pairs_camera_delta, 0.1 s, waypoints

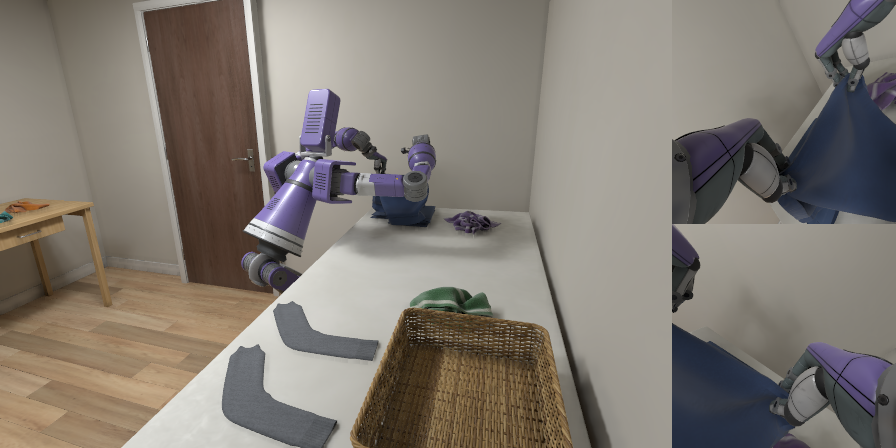R 417 -225 1963, 10 91 41, 35 -42 84, 1, tips 20 32 124, 21 50 126, 4 47 126, -13 47 122. L 226 -238 2033, 11 94 34, -75 30 -60, 3, tips 16 -32 124, 21 -50 126, 5 -49 126, -13 -48 122. Base. Camera 1393, -5 -95 -30

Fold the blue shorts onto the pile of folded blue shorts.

R: position x=-12 y=-23 z=-38 rotation rx=+1.2 ry=+0.7 rz=+0.2 grip=-1 thumb thumb_x=+1 thumb_y=+39 thumb_z=-20 index index_x=-3 index_y=-26 index_z=-14 middle middle_x=+1 middle_y=-12 middle_z=-7 ring ring_x=+0 ring_y=+1 ring_z=+0 | L: position x=-12 y=-23 z=-38 rotation rx=+0.7 ry=+2.0 rz=+0.3 grip=-3 thumb thumb_x=+5 thumb_y=-41 thumb_z=-21 index index_x=-4 index_y=+26 index_z=-14 middle middle_x=+0 middle_y=+14 middle_z=-8 ring ring_x=+1 ring_y=+1 ring_z=+0 | base forward=+0 left=+1 turn_left=+0.0
